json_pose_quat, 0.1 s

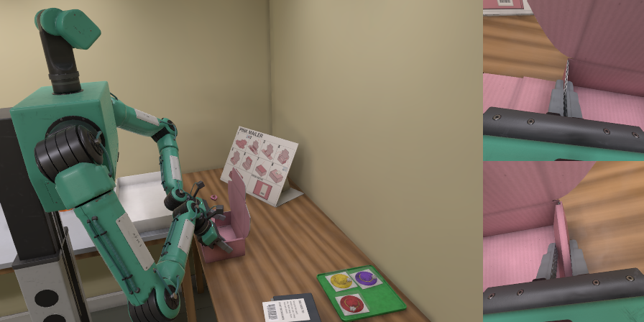R 458 -23 43, 62 0 -78, -1 -100 0, 19. L 483 180 48, 84 -1 -55, -1 -100 1, 2. Base. Camera 252 -1091 807, 23 90 -37, 96 -27 -5
{"right": {"position": [0.458, -0.023, 0.043], "rotation": [0.001, -0.945, 0.003, -0.328], "gripper": 0.019}, "left": {"position": [0.483, 0.180, 0.048], "rotation": [0.006, 0.879, -0.002, 0.476], "gripper": 0.002}, "base": [0.000, 0.000, 0.000]}

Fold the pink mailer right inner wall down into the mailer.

{"right": {"position": [0.458, -0.024, 0.041], "rotation": [-0.010, -0.946, 0.000, -0.324], "gripper": 0.007}, "left": {"position": [0.483, 0.181, 0.043], "rotation": [0.007, 0.880, -0.001, 0.475], "gripper": 0.000}}
